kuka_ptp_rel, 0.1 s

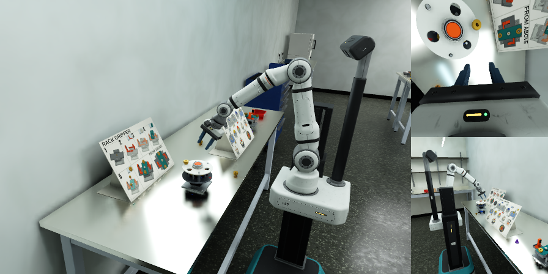R joints 80 8 122 -1 23 106, 145 -492 188, 7 -45 -89, -11 -89 44, 43. Torso joints 484. Base. Camera 1376 111 763, -84 -40 -36, -45 89 4

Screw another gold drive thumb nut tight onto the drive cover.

PTP_REL {A1 1.16, A2 -0.78, A3 2.50, A4 0.41, A5 -1.89, A6 -8.25}
